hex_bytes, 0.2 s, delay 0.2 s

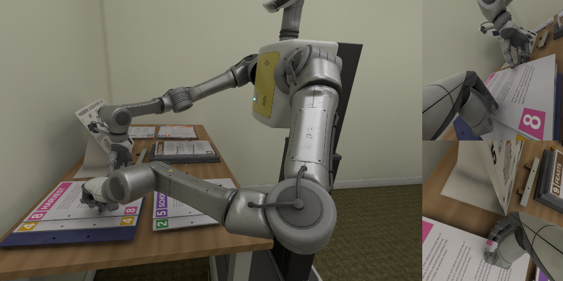R -340 397 689, -4 78 -62, 6 62 78, 24, tips 15 31 134, 26 71 136, 7 72 136, -11 44 71. L -300 395 514, -30 93 19, 79 36 -50, 0, tips 22 -47 87, 19 -51 134, 6 -47 80, -11 -43 72. Base. Camera 1180, 2 31 95, 100 -6 0

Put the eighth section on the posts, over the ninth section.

7F97CF7EA9148127F5C778008008008008008008077F0800800800800800800800800800800FFF800800800800800800800800800800800800800800800
